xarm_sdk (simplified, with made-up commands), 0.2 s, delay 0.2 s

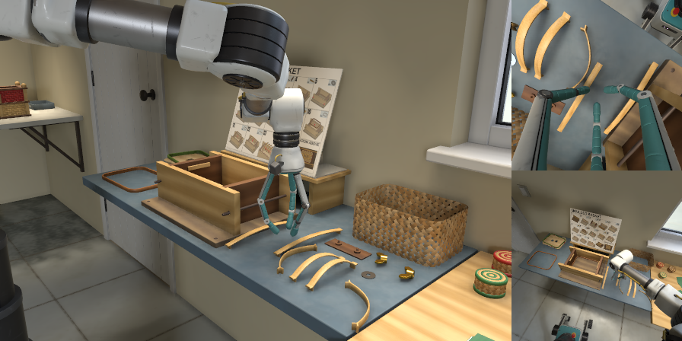R 567 -332 47, 0 -2 -100, 13 99 -2, 32, tips 0 -23 200, 19 11 200, -20 11 199. Base. Camera -201 -950 483, 70 65 -28, 68 -73 0
arm.set_servo_cartesian([567.2, -332.5, 47.3, -178.7, 0.2, 172.7])
arm.set_gripper_position(158)
arm.move_thumb(0.0, -22.8, 199.6)
arm.move_index(19.3, 11.3, 199.8)
arm.move_middle(-19.6, 11.4, 199.2)
base.move(0.0, 0.0, 0.0)

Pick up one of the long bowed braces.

arm.set_servo_cartesian([616.4, -361.0, 47.3, -178.8, 0.1, 171.3])
arm.set_gripper_position(160)
arm.move_thumb(0.0, -22.8, 200.3)
arm.move_index(19.4, 11.4, 199.6)
arm.move_middle(-19.4, 11.3, 199.4)
base.move(0.0, -0.2, 0.0)
